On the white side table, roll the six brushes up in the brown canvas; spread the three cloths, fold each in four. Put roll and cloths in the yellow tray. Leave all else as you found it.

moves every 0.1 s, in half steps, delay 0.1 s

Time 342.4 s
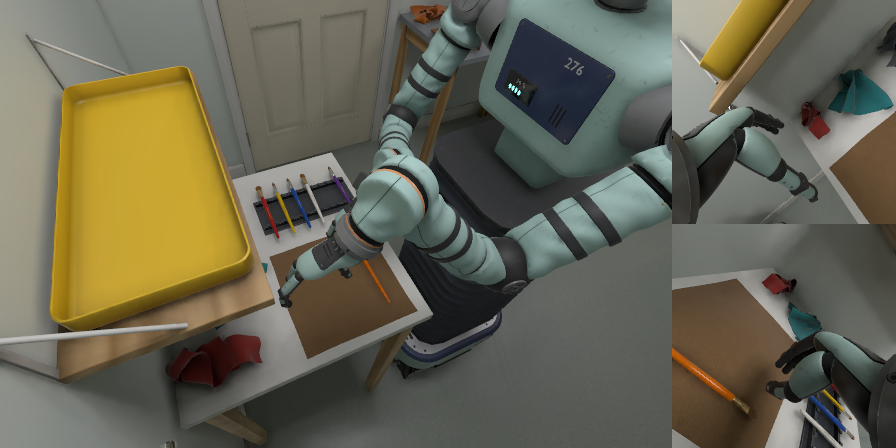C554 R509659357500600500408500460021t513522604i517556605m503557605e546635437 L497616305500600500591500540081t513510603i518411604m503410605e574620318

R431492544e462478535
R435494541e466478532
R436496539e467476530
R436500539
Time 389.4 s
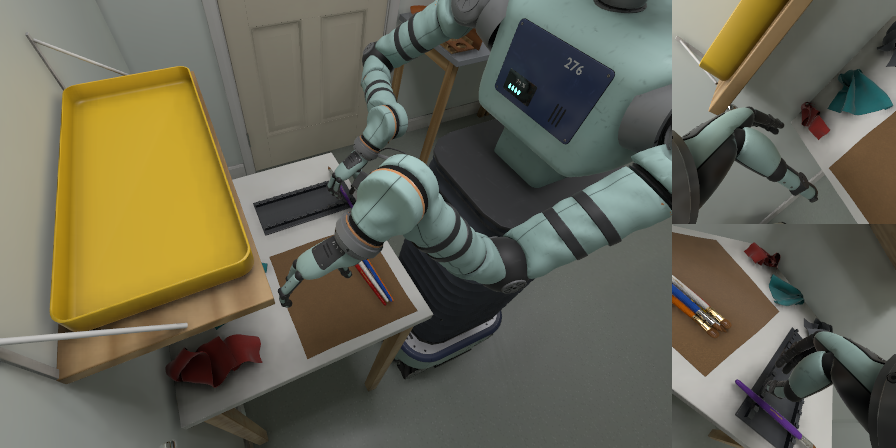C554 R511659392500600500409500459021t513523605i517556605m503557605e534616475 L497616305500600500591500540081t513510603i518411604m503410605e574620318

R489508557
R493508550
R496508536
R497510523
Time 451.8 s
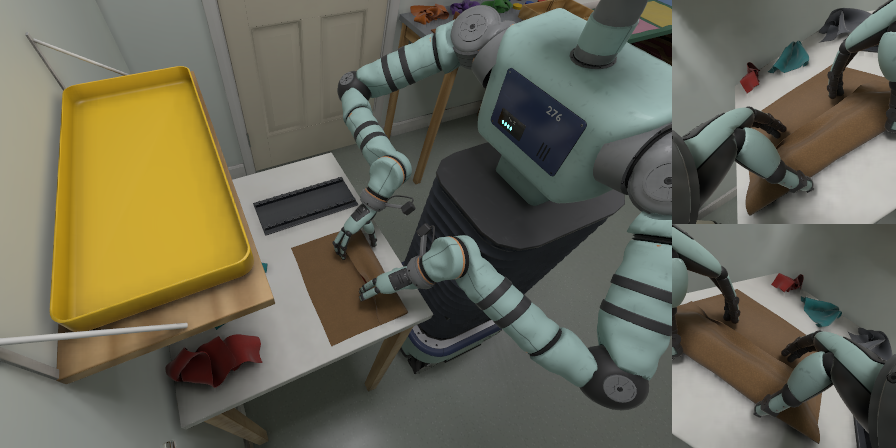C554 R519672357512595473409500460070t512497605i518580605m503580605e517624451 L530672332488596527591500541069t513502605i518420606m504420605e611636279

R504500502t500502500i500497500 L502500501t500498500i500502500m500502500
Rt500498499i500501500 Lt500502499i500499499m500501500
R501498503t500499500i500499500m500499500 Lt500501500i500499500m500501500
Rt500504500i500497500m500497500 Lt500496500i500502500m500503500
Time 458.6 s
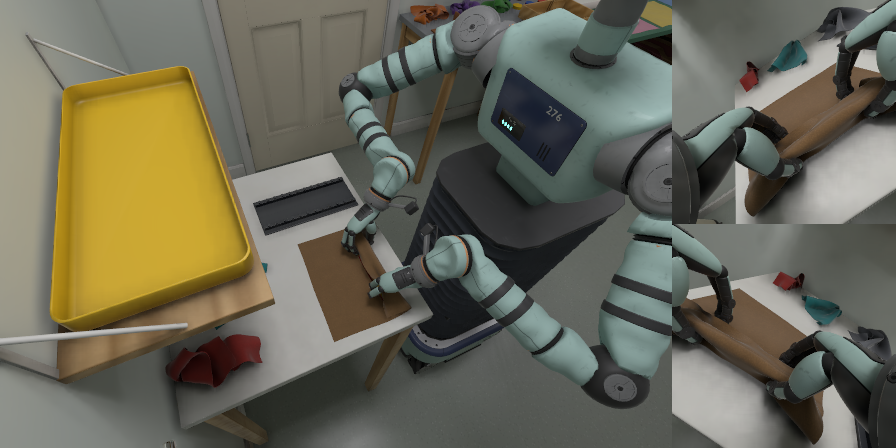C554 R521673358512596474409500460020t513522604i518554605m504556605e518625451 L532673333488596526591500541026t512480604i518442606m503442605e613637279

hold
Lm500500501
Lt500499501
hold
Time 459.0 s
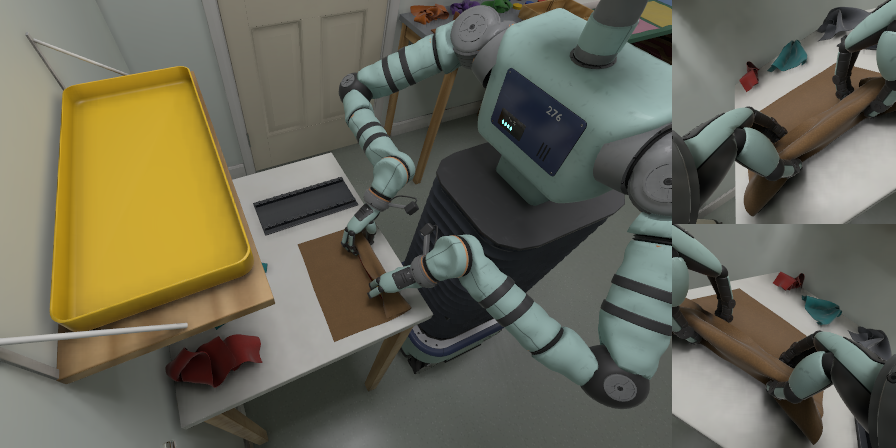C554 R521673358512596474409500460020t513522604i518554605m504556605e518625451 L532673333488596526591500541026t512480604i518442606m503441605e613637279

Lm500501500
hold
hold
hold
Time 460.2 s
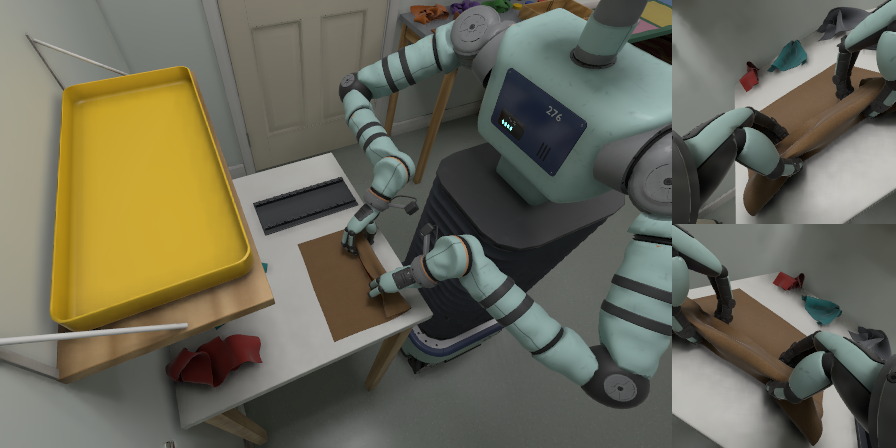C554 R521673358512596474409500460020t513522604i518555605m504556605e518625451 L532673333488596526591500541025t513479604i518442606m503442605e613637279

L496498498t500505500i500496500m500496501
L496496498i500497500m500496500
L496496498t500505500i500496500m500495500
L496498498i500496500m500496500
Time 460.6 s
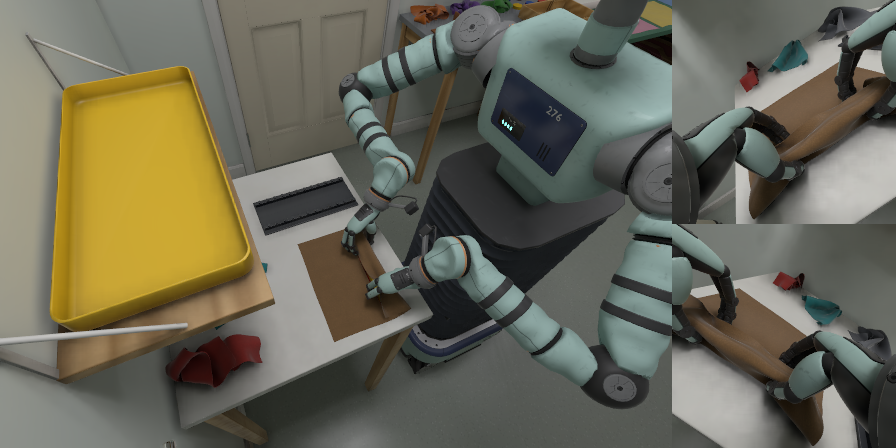C554 R521673358512596474409500460020t513522604i518555605m504556605e518625451 L531673332488596526591500541034t513484604i518438605m503437605e612637279

L495498497t500504500i500496500m500497500
L495496497t500504500i500496500m500496500
L496496500t500504500i500496500
L496496500t500505500i500495500m500495500
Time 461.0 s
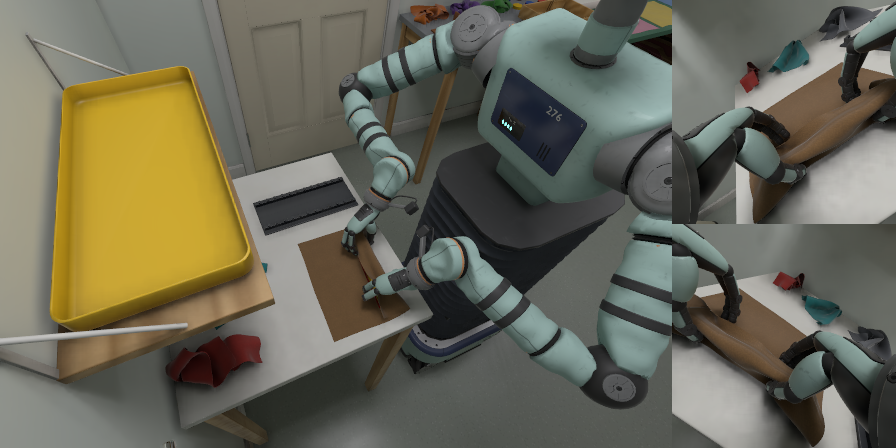C554 R521673358512596474409500460020t513522604i518555605m504556605e518626451 L530673332488596526591500541043t513488604i518433605m503433605e612637279

Lt500503500i500497500m500497500
L500498500t500505500i500496500m500495500
L500498500i500497500
hold
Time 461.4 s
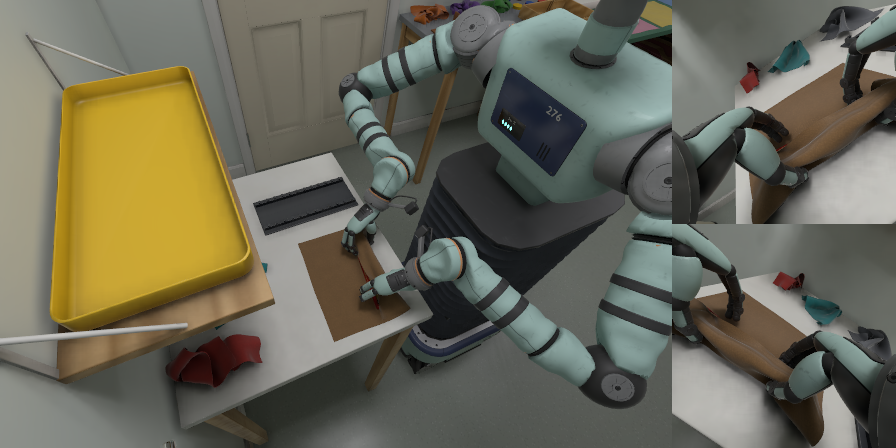C554 R521673358512596474409500460020t513522604i518555605m504556605e518626451 L529673331488596526591500541053t513493604i518428605m503428605e611636279

hold
hold
L502496501499500502500
L504492502496500507500
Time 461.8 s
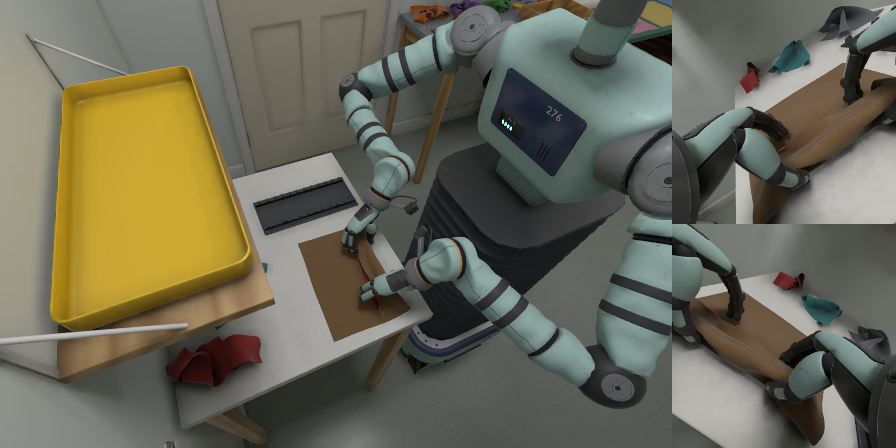C554 R521673358512596474409500460020t513522604i518555605m504556605e518626451 L529673331488596526591501541056t513495604i518427605m503426605e611636279

L505490503495500515500
L507488504491500522500
L507484504489500526500e521510504
L507486504488500523500e519508503
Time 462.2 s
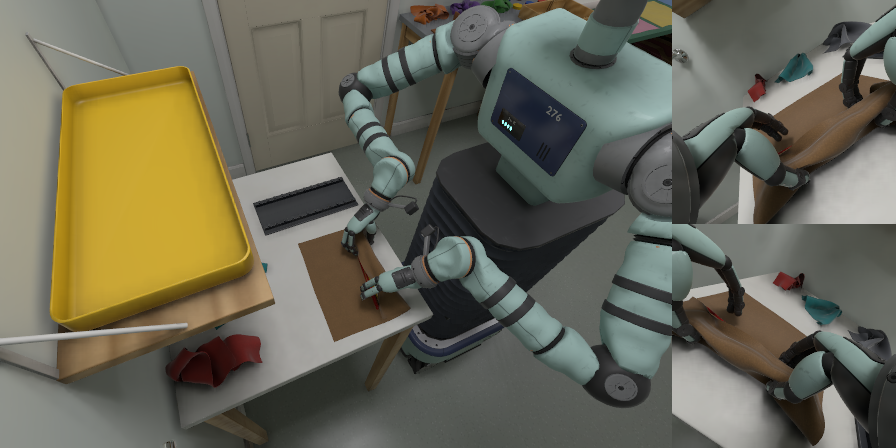C554 R521673358512596474409500460020t513522604i518555605m504556605e518626451 L529671332475595521590514540056t513495604i518427605m503426605e614638279

L505490503491500518500e513508504
hold
hold
hold
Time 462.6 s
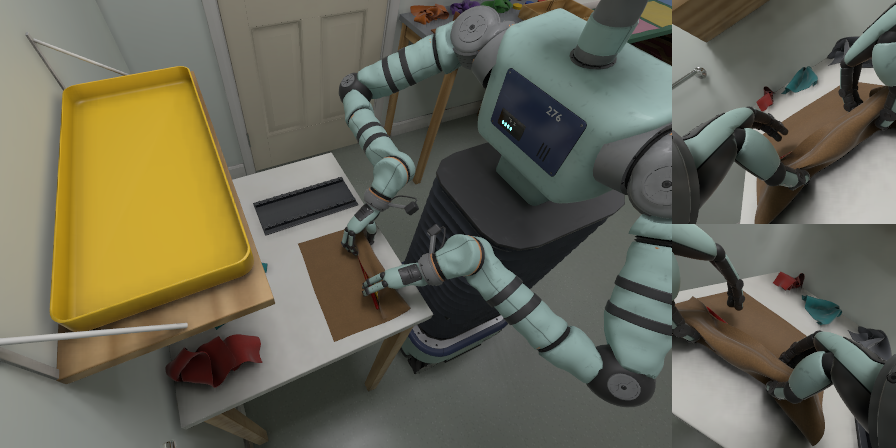C554 R521673358512596474409500460020t513522604i518555605m504556605e518626451 L530669332466592517588526539056t513495604i518427605m503426605e617640280

hold
hold
hold
hold
L504492502503500495500t500494500i500504500m500504500
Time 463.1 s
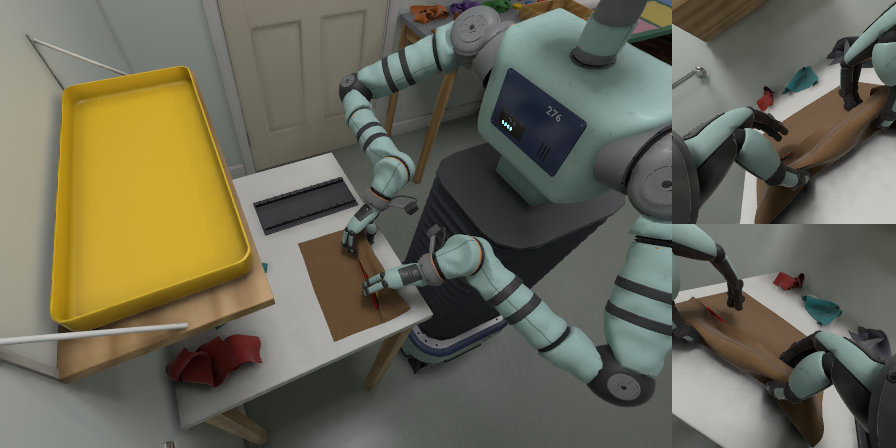C554 R521673358512596474409500460020t513522604i518555605m504556605e518626451 L530669332466593517588526539056t513495604i518427605m503426605e617640280

L506484505505500489500i500506500m500505500
L508480506507500486500m500505500
L512480508508500484500t500496500i500502500m500501500
L512484508507500486500t500493500i500504500m500502500
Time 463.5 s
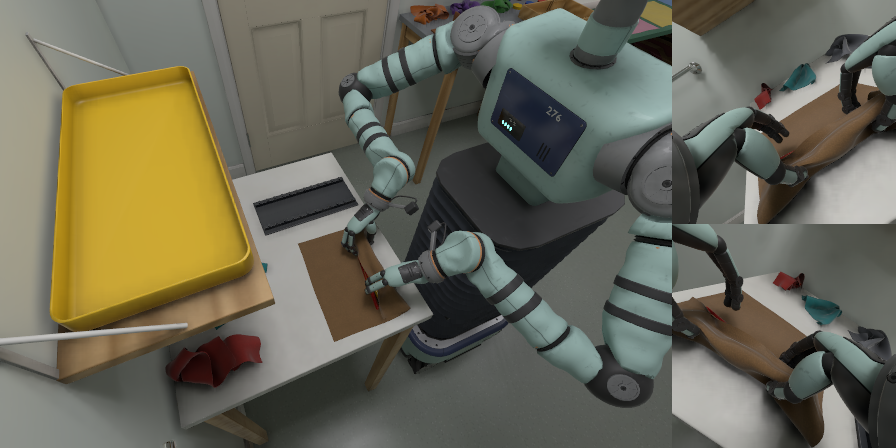C554 R521673358512596474409500460020t513522604i518555605m504556605e518626451 L531667332472594520590518540047t513490604i518432605m503431605e616639279

L512486508504500488500t500499500i500502500m500501500
L516492508t500501500i499500500
L516498508501500498500i500498500
L518504509
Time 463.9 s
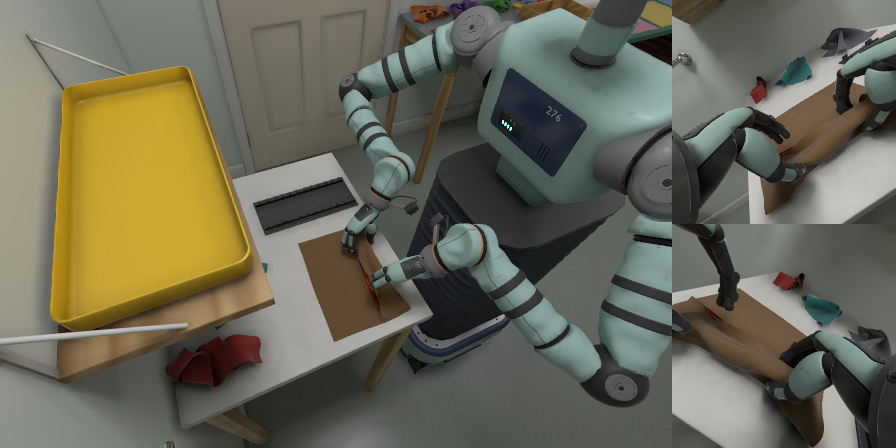C554 R521673358512596474409500460020t513522604i518555605m504556605e518626451 L534665334480595523591509541042t513487604i518434605m503432605e614639280

L518506509
L514506507
L511508505
L505508503
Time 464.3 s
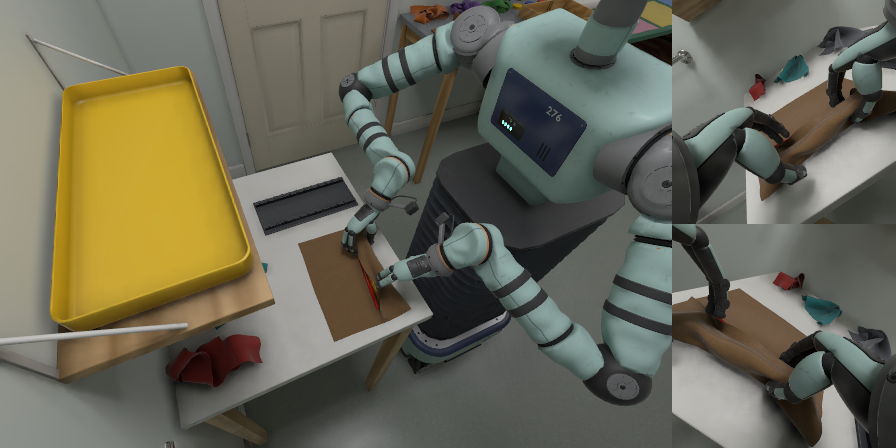C554 R521673358512596474409500460020t513522604i518555605m504556605e518626451 L537666336480595523591509541044t513489604i518432605m503432605e617640280

L502508501
L502508501
L502508501e499496497
L498504499
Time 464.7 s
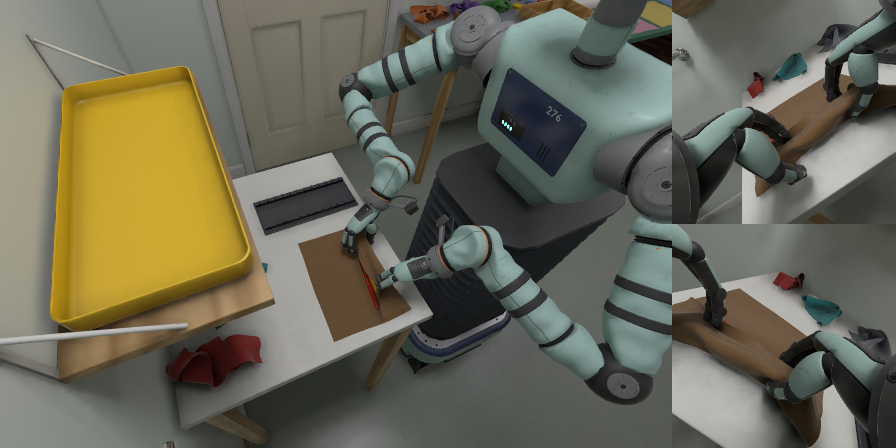C554 R521673358512596474409500460020t513522604i518555605m504556605e518626451 L538669336481595523591509541044t513489604i518432605m503432605e618641281

L496500498
L493498496
L487498494
L486500493
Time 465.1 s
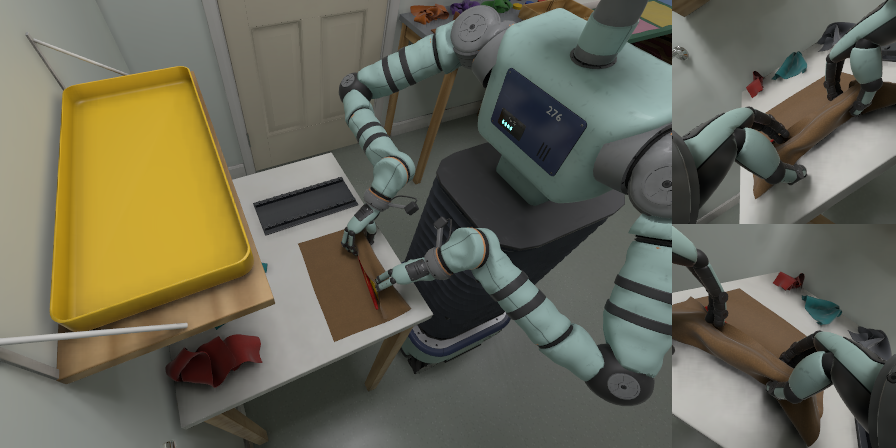C554 R521673358512596474409500460020t513522604i518555605m504556605e518626451 L537670335481595523591509541044t513489604i518432605m503432605e617640280

L485500495
L487500496
L487500494
L489502495
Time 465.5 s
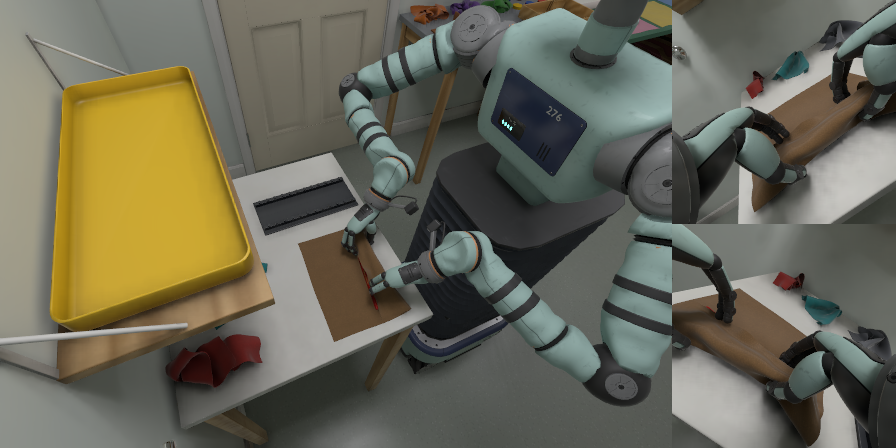C554 R521673358512596474409500460020t513522604i518555605m504556605e518625451 L533670334481595523591509541044t513489604i518432605m503432605e615639280

L489504495
L490502497
L493502496
L495504497
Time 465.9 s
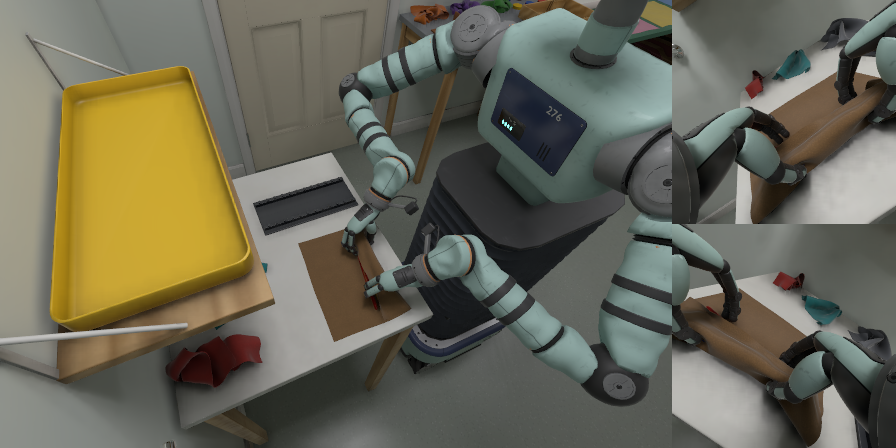C554 R521673358512596474409500460020t513522604i518555605m504555605e518626451 L530672333481595523591509541044t513489604i518432605m503432605e614639280

L498502499
L500500500
hold
hold
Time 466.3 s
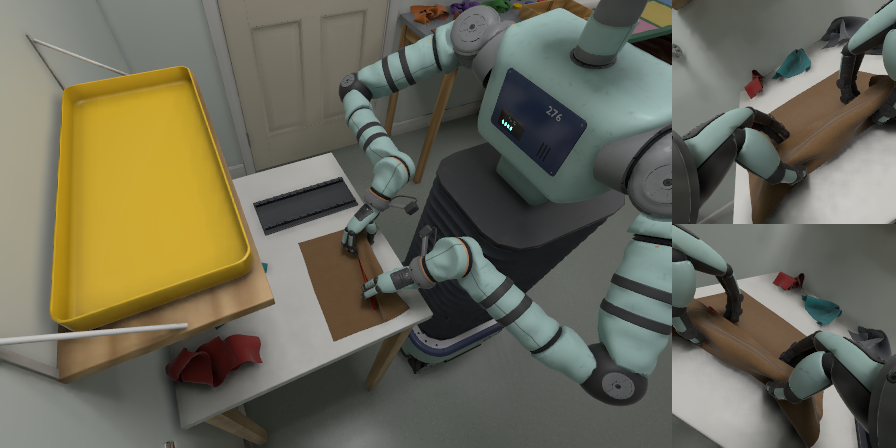C554 R521673358512596474409500460020t513522604i518555605m504555605e518626451 L529673332481595523591509541044t513489604i518432605m503432605e614639280

hold
hold
hold
L504498502501500498500
L505496503502500496500t500495500i500503500m500502500
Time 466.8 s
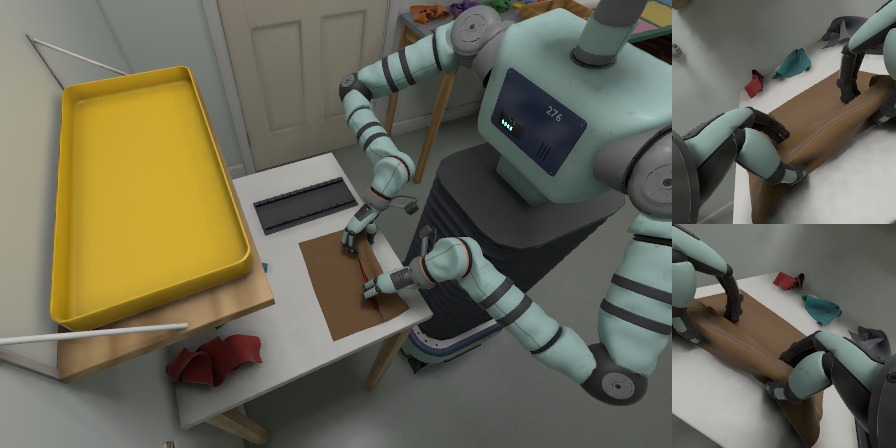C554 R521673358512596474409500460020t513522604i518555605m504555605e518626451 L529673332481595523591509541044t513489604i518432605m503432605e614639280

L505496503502500496500t500493500i500505500
L505496503502500496500t500494500i500504500
L505496503503500495500t500497500i500503500m500504500
L507498504503500495500t500496500i500505500m500505500
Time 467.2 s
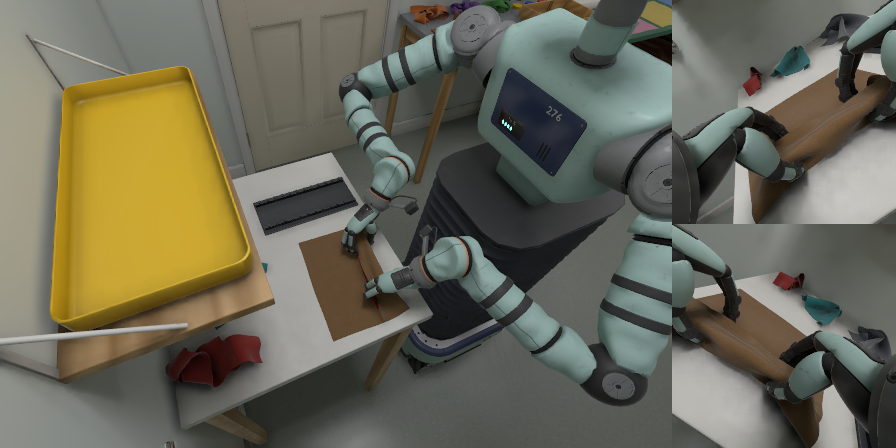C554 R521673358512596474409500460020t513522604i518555605m504555605e518626451 L530673332483595525591506541037t513484604i518436605m503433605e614639280

L507498504503500495500m500505500
Li500505500m501500500
Rt500498500i500503500m500503500 L504496504502500496500t500496500i500504500m500499500
Rt500498501i500504500 Lt500499500i500501500m500501500
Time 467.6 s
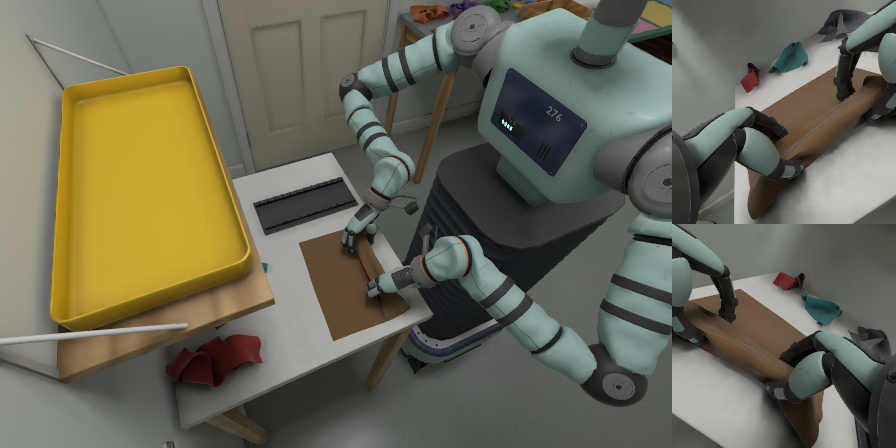C554 R521673358512596474409500460021t513522604i518555605m504556605e518625451 L531673333487595526591501541030t513481604i518441605m503437605e613638280

Rm500503500 Lt500497499i500502499m500503499
L502498501t500494499i500504499m500505499
Lt500496499i500503499
Ri500499500 Lt500498500i500501500m500501500
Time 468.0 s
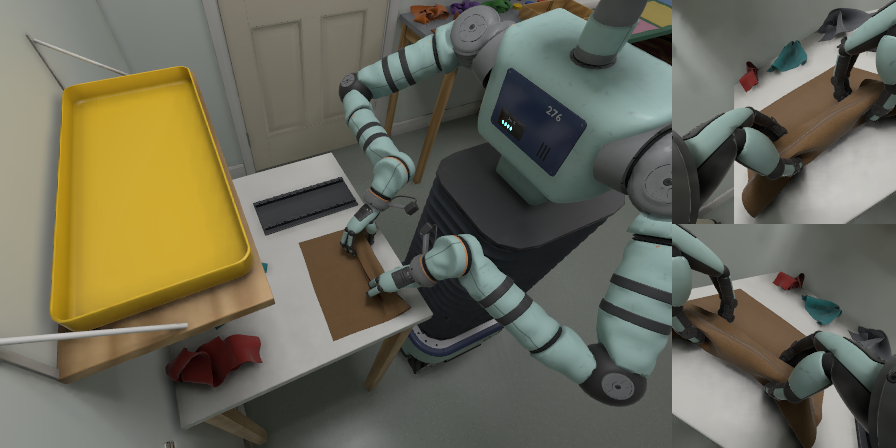C554 R521673358512596474409500460027t513520605i518559605m504559605e518626451 L532673333488595527591500541025t513478604i518443605m504439605e613638280

Rt500501499m500499500 Li500501500m500501500
hold
Rm500498500 Lt500499500
Rt500501500 Lt500498500i500501500m500501500
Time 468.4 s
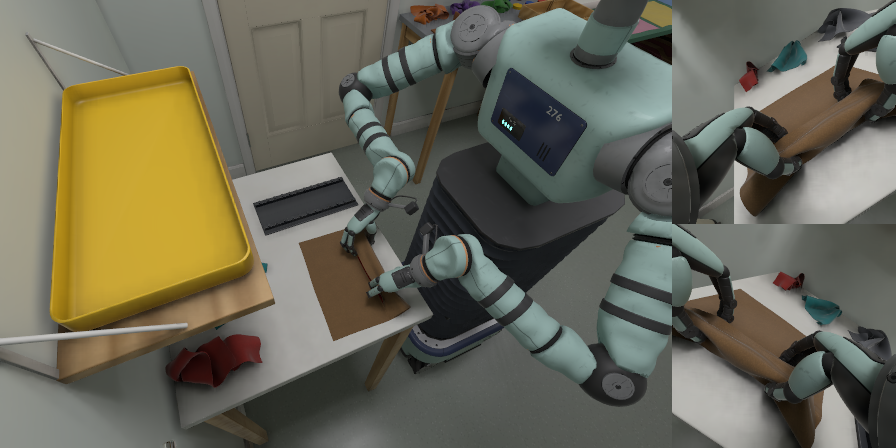C554 R521673358512596474409500460026t513520604i518558605m504559605e518626451 L532672333488595527591500541022t513477604i518445605m504440605e613638280

Rt500502500
hold
Li500502500m500502500
hold
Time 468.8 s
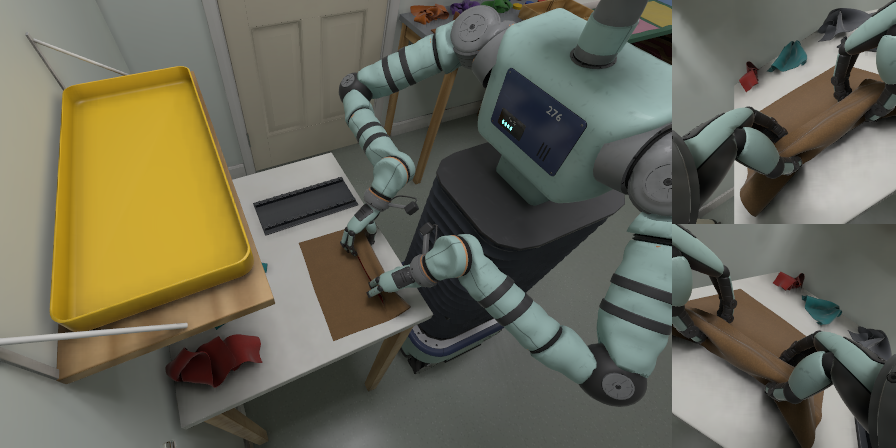C554 R521673358512596474409500460026t513520604i518558605m504559605e518625451 L532672333488595527591500541022t513477604i518445605m504440605e613638280

hold
Lt500497500m500502500
Rt499502500m499498499
Li500502500
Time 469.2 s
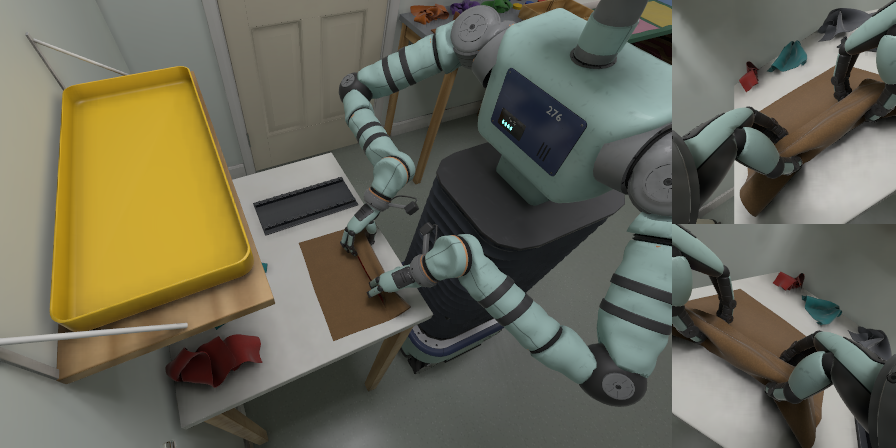C554 R521673358512596474409500460026t513520604i518558605m504559606e518625451 L532672333488595527591500541021t513477604i518446605m504441605e613638280

Lt500496499m500502500
Li500502500m500503500
hold
Rm501499500 Lt499502500i500497500
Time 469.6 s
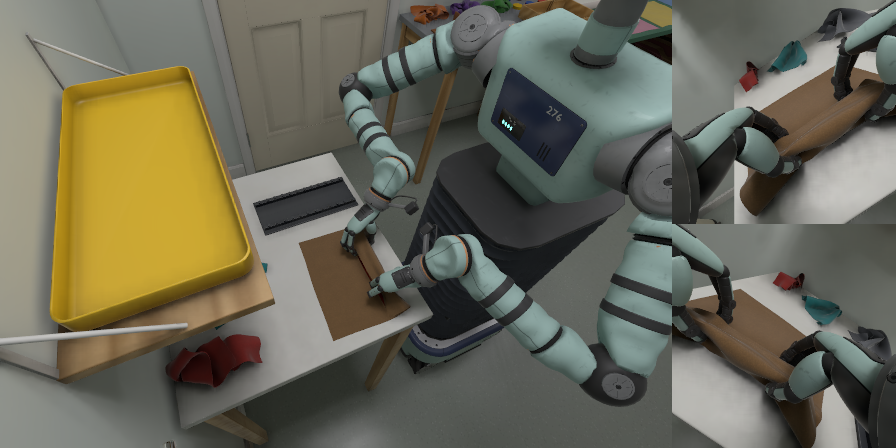C554 R521673358512596474409500460025t512520605i518558605m503558605e518625451 L532672333488595527591500541019t513476604i518447605m504442606e613638280

Rm501499500 Lt499504501i500496501
hold
Li500498500
Rt501501499 Lt499501500
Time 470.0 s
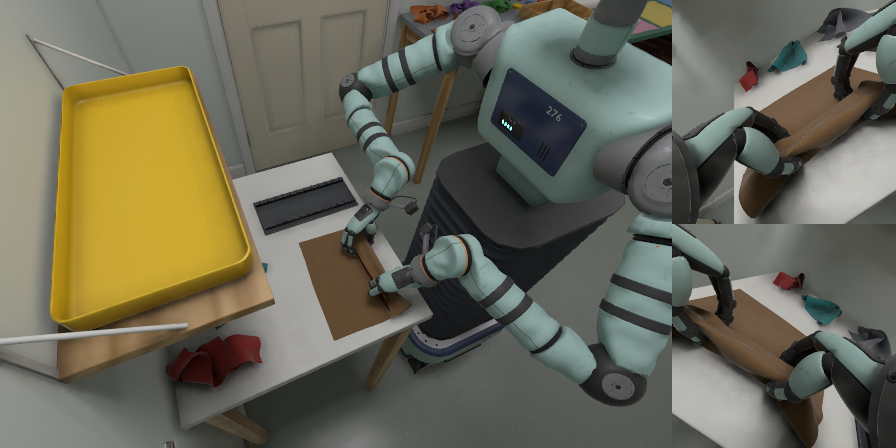C554 R521673358512596474409500460024t512521605i518558605m504557605e518626451 L532673333488596527591500541022t513478605i518444606m504444605e613638280

Li500500499
Rt501500500m500500501
hold
Lt500499499
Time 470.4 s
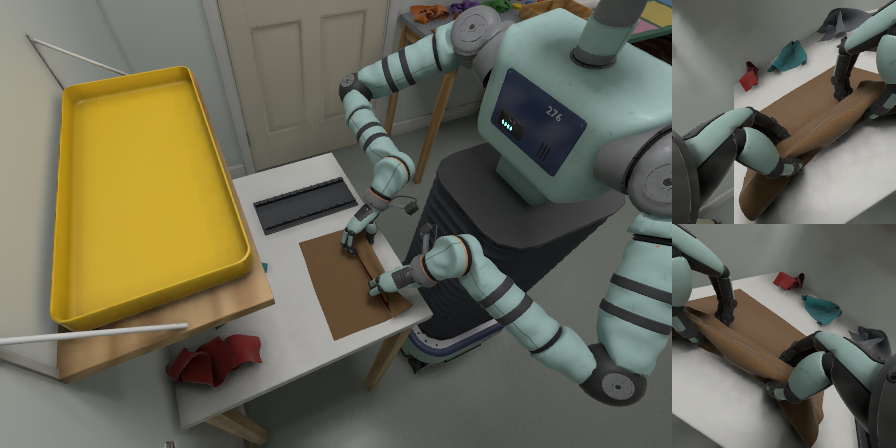C554 R521673358512596474409500460023t513522604i518558605m504557605e518626451 L532673333488595527591500541023t512479605i518444605m504444605e613638280

Rt500499500
Rm500501500 Lt500498500
Lm500500499
Rm500500499
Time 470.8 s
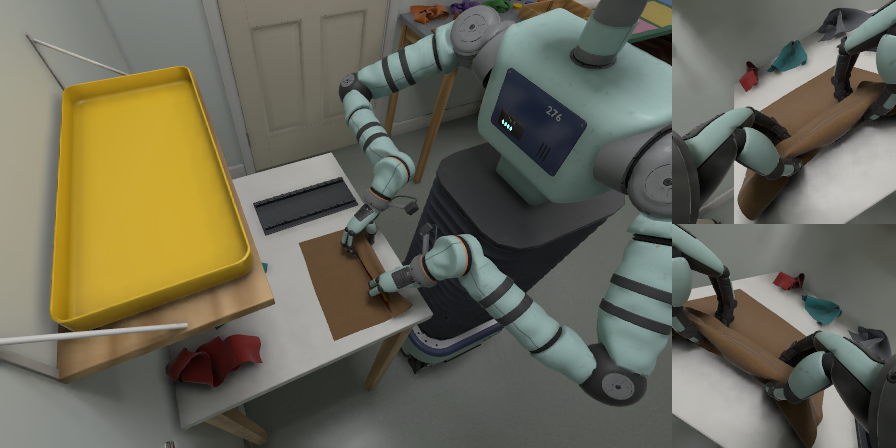C554 R521673358512596474409500460025t513521604i518558605m504558606e518626451 L532673333488595527591500541023t512479604i518443605m504444605e613638280

Rm500500499
Lt501499500
Lm500500501
hold
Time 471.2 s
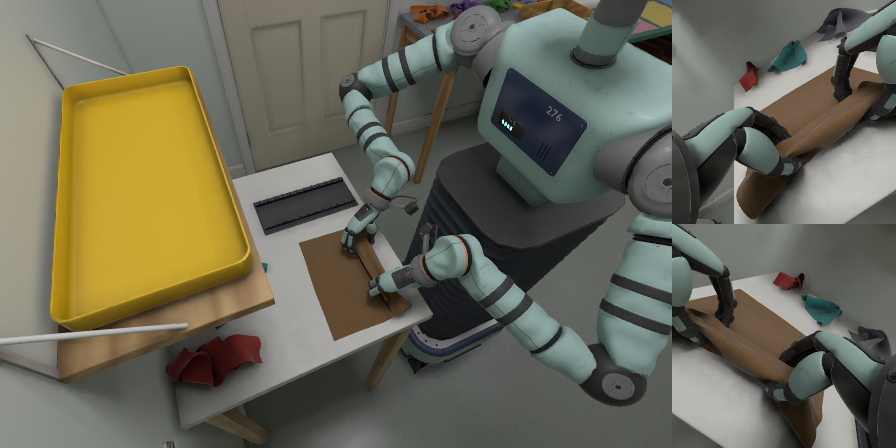C554 R521673358512596474409500460025t513520604i518558605m504558605e518626451 L532673333488595527591500541022t512478605i518443605m504444605e613638280

hold
hold
hold
hold
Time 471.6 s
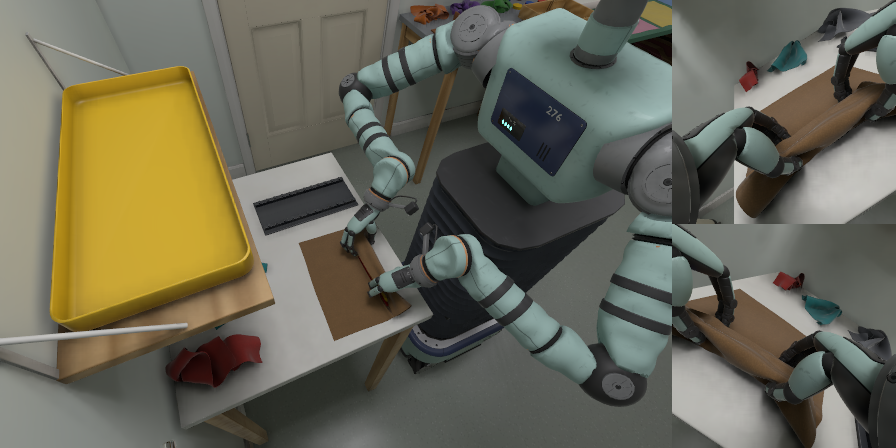C554 R521673358512596474409500460026t513520604i518558605m504559605e518626451 L532673333488595527591500541022t513478605i518443605m504443606e613638280

Rt499501500 Lt500499499m500501499
Rt499501501
Rm500499501
Rt500501500i500499500m500500501
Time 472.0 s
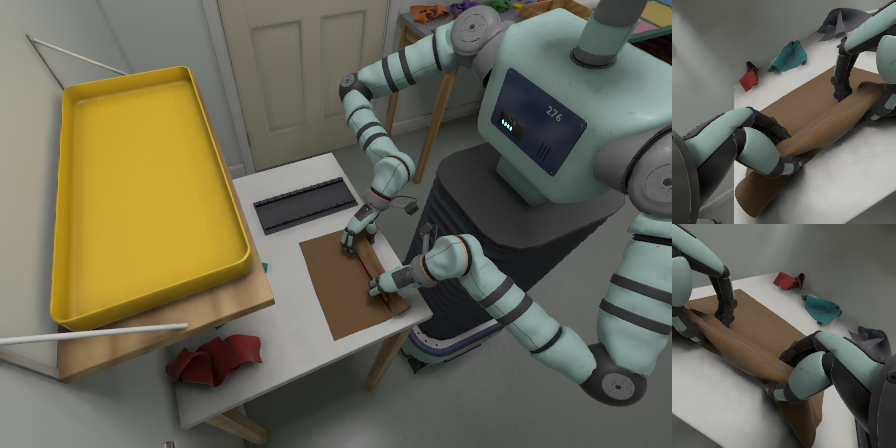C554 R521673358512596474409500460026t512520604i518558605m504559605e518626451 L532673333488595527591500541021t513477604i518443605m504444605e613638280

R500496500503500495500m500498500 L500496500503500495500
R500496500505500489500 L500494500505500489500t499500500m500499500
R498494499505500485500 L498494499507500486500
R496494498507500481500t501501500 L496494498506500483500
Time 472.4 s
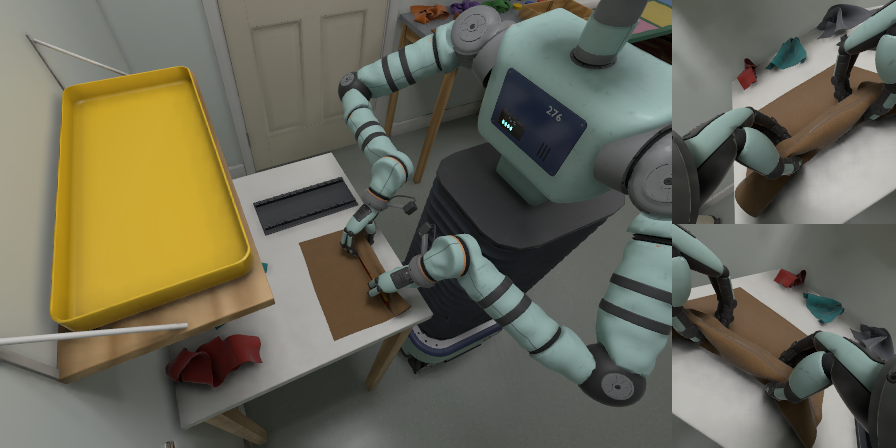C554 R521673358516596476409505460024t512521605i518557605m504558606e517624451 L532672333492595529591495541021t513477604i518443605m504444605e612638280

R496494498510500480500 L496494498507500481500
R498494499511500479500i500501500 L496494500509500478500
R496494500510500476500 L496494498510500476500
R494494499511500474500 L496494498510500476500
